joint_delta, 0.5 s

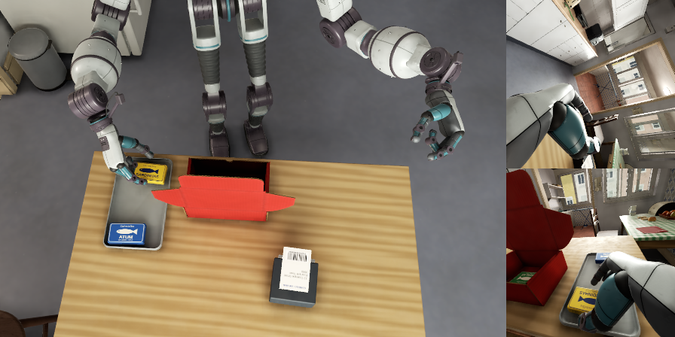R joints -7 21 22 122 52 -61 22, 489 -354 47, 20 59 -79, 95 -31 1, 45, tips 21 14 153, 22 103 155, 9 54 93. L joints 19 17 25 112 65 -57 67, 690 375 292, 55 -84 5, -80 -50 32, 22, tips 21 -28 153, 23 -88 154, 9 -54 93. Torso joints 540. Camera 1110 -155 1295, -40 9 -91, 20 98 1

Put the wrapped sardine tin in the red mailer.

R519500492473498503490501t500499500i500501500m500500501 L498499500499500501498501t500500500i500500500m500500501 T501
